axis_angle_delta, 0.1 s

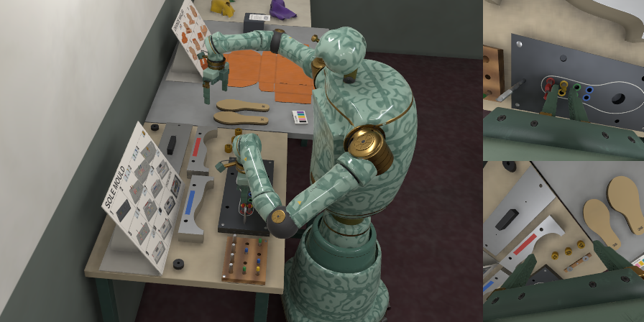R 455 -403 193, 0 0 -100, -63 -77 0, 110. L 402 54 65, 0 0 -100, -21 -98 0, 20. Base. Camera 632 1392 1262, -13 -78 -61, -99 13 4

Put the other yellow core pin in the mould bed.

right position: 0.0 0.0 0.0
left position: 0.0 1.7 2.9
base: 0.0 0.0 0.0
